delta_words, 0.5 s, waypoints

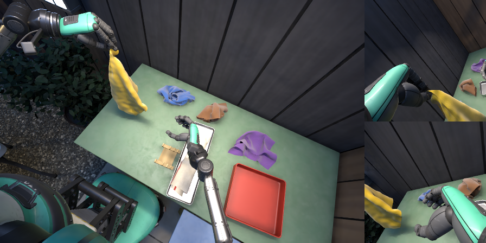R -2 602 269, -78 43 47, 51 0 86, 52, tips 15 13 124, 21 81 125, 4 80 125, -12 81 121, -27 83 109. L -205 389 444, 56 82 12, -80 57 -18, 0, tips 13 -39 125, 17 -51 126, 3 -48 126, -13 -47 121, -28 -48 110. Base. Camera 1560, 5 90 43, 100 -5 0

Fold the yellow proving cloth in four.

R right 0 open 1t500499500i499500500m500500500l500500500 L left 1 up 8 near 3 cw 15t504476490i502515494m501507496r500500500l500500500 B500500500
